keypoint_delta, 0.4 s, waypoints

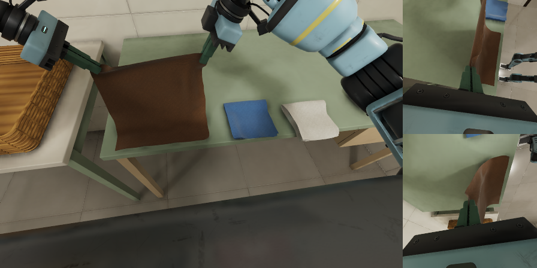R 7 271 414, -43 90 7, 14 14 -98, 2. L -275 270 372, 57 80 18, 15 11 -98, 2. Base. Head -8 58. Camera 1280, 0 85 53, 100 0 0

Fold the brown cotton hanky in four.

R506457455502503484501500493 L507455457499500494501503485 E501500
